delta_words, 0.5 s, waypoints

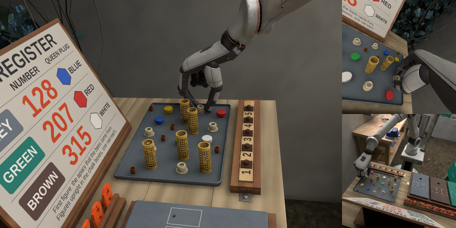R 41 471 857, -4 100 2, -89 -4 45, 21, tips 21 46 176, 34 88 178, 9 87 178, -14 57 94, -30 56 85. Camera 498, -5 50 87, 100 9 0

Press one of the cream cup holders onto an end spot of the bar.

R up 1 away 1 tipaway 0 close 21t500509498i499491498m500493498r500500500l501500500
